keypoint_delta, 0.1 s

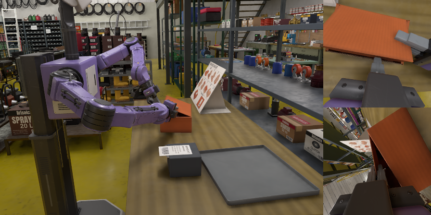R 53 375 1242, 39 19 90, -38 92 -3, 8. L -21 382 1297, 47 88 -4, -9 0 -100, 0. Base. Camera 486, -1 28 96, 100 3 0

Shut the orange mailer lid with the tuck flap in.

R499501500496506501502492501 L522452511450520505449520505 B500500500
